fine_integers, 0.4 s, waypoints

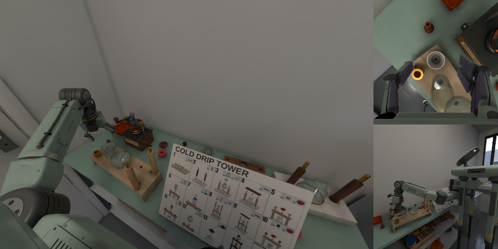R 483 636 929, 17 20 -96, 76 -65 0, 89. Base. Camera 235 39 1346, 73 36 -57, 44 -90 0
48253,63627,92898,-27312,-12637,-3684,8852,0,0,0

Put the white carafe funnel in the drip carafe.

48450,63862,89371,-27419,-12484,-3617,8850,-22,-9,-1
